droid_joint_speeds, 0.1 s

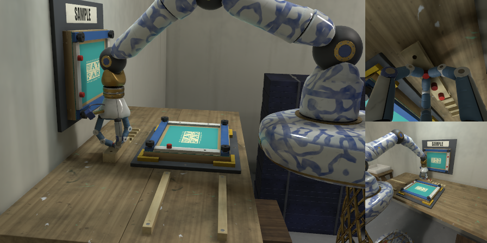R joints -3 61 -12 71 14 49 46, 635 -45 28, 0 0 -100, 52 -86 0, 12, tips 0 -14 133, 12 7 133, -12 7 133. Torso joints 573. Base. Camera 327 920 384, 11 -96 -27, -99 -12 3

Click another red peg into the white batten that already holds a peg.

[0.00, 0.00, 0.00, 0.00, 0.00, 0.00, 0.00, 1.00, 0.000, 0.027, -0.017, -0.043, -0.021, -0.026, 0.044, -0.022, -0.026, 0.000, 0.000, 0.000, 0.00]
